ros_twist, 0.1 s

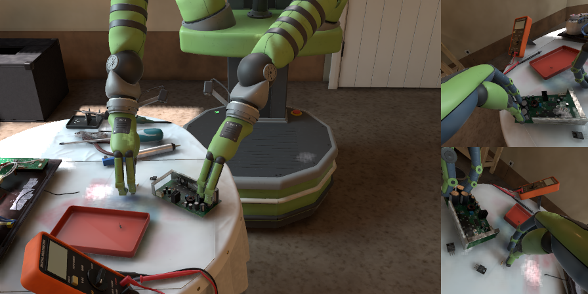R 808 -286 19, 6 -4 -100, 100 5 6, 13, tips 14 27 146, 23 55 144, 6 55 144. L 855 -108 46, 3 -23 -97, -98 20 -8, 24, tips 15 -19 147, 24 -55 146, 6 -61 143. Camera 1600 -34 604, -85 -6 -52, -6 100 -2

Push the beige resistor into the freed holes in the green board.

right_twist: {linear: {x: -0.011, y: 0.003, z: 0.001}, angular: {x: 0.00, y: 0.00, z: 0.00}}
right_gripper: {position: 0.013}
right_thumb: {thumb_x: 0.000, thumb_y: 0.000, thumb_z: 0.000}
right_index: {index_x: 0.000, index_y: 0.000, index_z: 0.000}
right_middle: {middle_x: 0.000, middle_y: 0.000, middle_z: 0.000}
left_twist: {linear: {x: 0.000, y: 0.000, z: 0.000}, angular: {x: 0.00, y: 0.00, z: 0.00}}
left_gripper: {position: 0.008}
left_thumb: {thumb_x: 0.000, thumb_y: 0.000, thumb_z: 0.000}
left_index: {index_x: 0.000, index_y: 0.000, index_z: 0.000}
left_middle: {middle_x: 0.000, middle_y: 0.000, middle_z: 0.000}
